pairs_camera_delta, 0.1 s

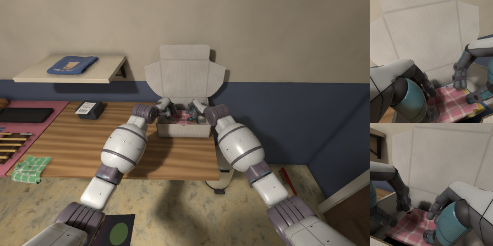R 25 -43 953, -44 44 78, -2 -88 48, 23, tips 22 36 153, 30 80 154, 5 80 155. L -68 -46 952, 38 45 81, -3 88 -48, 23, tips 22 -37 153, 30 -80 155, 6 -80 155. Base. Head 0 43. Camera 1504, 0 -73 -68

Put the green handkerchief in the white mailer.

R: position x=+0 y=-5 z=-15 rotation rx=+1.1 ry=+0.0 rz=+0.0 grip=+1 thumb thumb_x=+0 thumb_y=-1 thumb_z=+0 index index_x=+0 index_y=+1 index_z=+0 middle middle_x=+0 middle_y=+0 middle_z=+0 | L: position x=+0 y=-5 z=-14 rotation rx=+1.0 ry=+0.0 rz=+0.0 grip=+1 thumb thumb_x=+0 thumb_y=+1 thumb_z=+0 index index_x=+0 index_y=+0 index_z=+0 middle middle_x=+0 middle_y=-1 middle_z=+0 | base forward=+0 left=+0 turn_left=+0.0 | head pan=-0.1 tilt=+0.0
